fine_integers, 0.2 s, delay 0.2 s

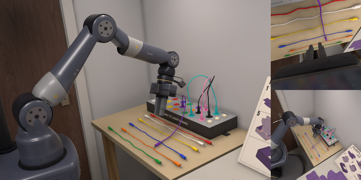R 539 39 99, -39 -20 -90, 28 -95 9, 19. Base. Camera 61 -956 554, 34 89 -30, 91 -39 -11
53944,3938,9877,28942,3924,-6402,1909,0,0,0

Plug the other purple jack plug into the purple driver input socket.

52111,-1016,5753,26899,5688,-11222,1909,3,-6,-1
